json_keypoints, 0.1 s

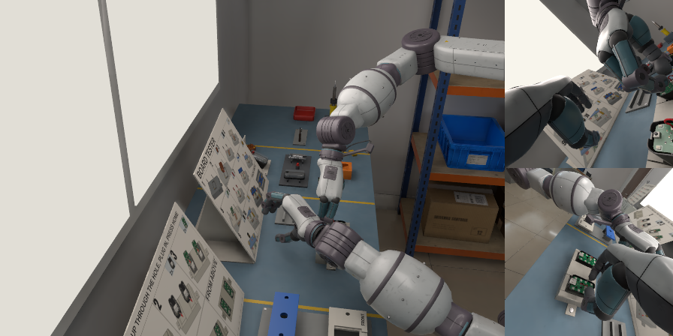R 690 -49 858, 1 -1 -100, 14 99 0, 7, tips 24 39 133, 26 78 135, 9 55 93. L 829 30 889, 59 -40 -70, -40 61 -68, 57, tips 21 -19 153, 30 -97 155, 5 -97 154. Base. Camera 709 1095 1660, 15 -86 -49, -99 -17 0
{"right": {"points": [688.4, -48.6, 978.3, 687.6, -62.8, 858.4, 691.4, -35.8, 858.3], "thumb": [24.0, 38.6, 133.4], "index": [26.2, 77.8, 135.2], "middle": [8.9, 54.9, 92.7]}, "left": {"points": [758.7, 78.1, 972.9, 813.9, 53.5, 862.3, 845.1, 6.8, 915.1], "thumb": [21.2, -19.3, 153.1], "index": [30.0, -97.0, 154.7], "middle": [5.5, -96.7, 154.3]}, "base": [0.0, 0.0, 0.000]}

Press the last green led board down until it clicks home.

{"right": {"points": [688.4, -48.6, 988.3, 687.6, -62.8, 868.4, 691.4, -35.8, 868.3], "thumb": [24.1, 38.6, 133.2], "index": [25.9, 77.8, 135.1], "middle": [8.9, 54.9, 92.8]}, "left": {"points": [758.7, 78.1, 972.8, 813.8, 53.6, 862.2, 845.0, 6.8, 915.0], "thumb": [21.2, -19.4, 153.1], "index": [30.0, -96.9, 154.7], "middle": [5.5, -96.9, 154.9]}, "base": [0.0, -0.1, 0.000]}
